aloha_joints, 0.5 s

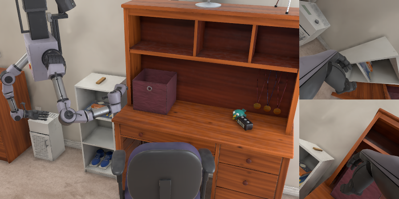R joints -7 40 102 -66 50 102, 445 -227 971, 37 56 -74, 41 62 67, 53, tips 15 13 125, 24 80 125, 5 80 125, -14 81 122, -35 81 110. L joints -59 -5 65 -1 65 112, -19 227 703, 86 -50 -1, -43 -75 51, 37, tips 15 -21 125, 23 -73 126, 5 -73 126, -13 -73 121, -34 -73 109. Torso joints 441. Base. Camera -224 -2150 1930, 38 81 -44, 90 -43 -1
[-1.026, -0.090, 1.139, -0.012, 1.135, 1.960, 0.38, 0.015, -0.021, 0.125, 0.023, -0.073, 0.126, 0.005, -0.073, 0.126, -0.013, -0.073, 0.121, -0.034, -0.073, 0.109, -0.126, 0.705, 1.774, -1.146, 0.877, 1.778, 0.55, 0.015, 0.013, 0.125, 0.024, 0.080, 0.125, 0.005, 0.080, 0.125, -0.014, 0.081, 0.122, -0.035, 0.081, 0.110, 0.441, 0.000, 0.000, 0.000]

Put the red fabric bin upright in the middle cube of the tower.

[-1.025, -0.089, 1.143, -0.011, 1.132, 1.960, 0.38, 0.015, -0.021, 0.124, 0.023, -0.073, 0.125, 0.005, -0.073, 0.125, -0.013, -0.073, 0.121, -0.034, -0.073, 0.109, 0.008, 0.632, 1.725, -1.282, 0.913, 1.900, 0.55, 0.015, 0.013, 0.125, 0.024, 0.081, 0.125, 0.005, 0.079, 0.125, -0.014, 0.080, 0.122, -0.035, 0.082, 0.110, 0.441, 0.000, 0.000, 0.000]
